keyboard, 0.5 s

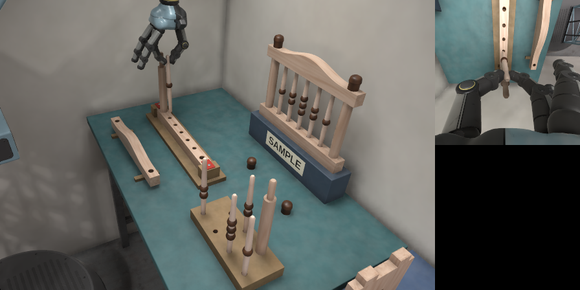R -147 467 1124, -7 100 -4, -88 -8 -47, 4, tips 0 -17 174, 30 99 175, 0 10 177, -30 99 175. Base. Camera 758, 3 59 81, 100 -4 0

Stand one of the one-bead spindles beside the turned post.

> f15 j1 x4
